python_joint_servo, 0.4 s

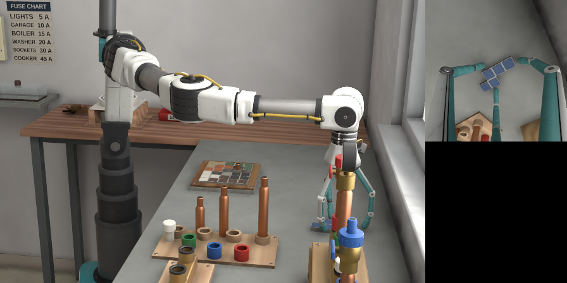R joints 79 73 -72 50 -96 90 -117, 521 -678 18, 0 0 -100, 6 -100 0, 88, tips 0 -36 200, 54 31 200, -46 27 199. Torso joints 315. Base. Camera -22 -1926 645, 17 94 -30, 98 -18 0
arm.servo_j([1.378, 1.274, -1.257, 0.876, -1.677, 1.572, -2.038])
arm.gripper.move(0.088)
arm.move_thumb(0.000, -0.036, 0.200)
arm.move_index(0.054, 0.031, 0.200)
arm.move_middle(-0.046, 0.027, 0.199)
torso.move(0.315)
base.move(0.000, 0.000, 0.000)

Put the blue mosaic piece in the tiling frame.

arm.servo_j([1.371, 1.275, -1.257, 0.877, -1.674, 1.565, -2.037])
arm.gripper.move(0.085)
arm.move_thumb(0.000, -0.033, 0.200)
arm.move_index(0.050, 0.029, 0.200)
arm.move_middle(-0.043, 0.025, 0.199)
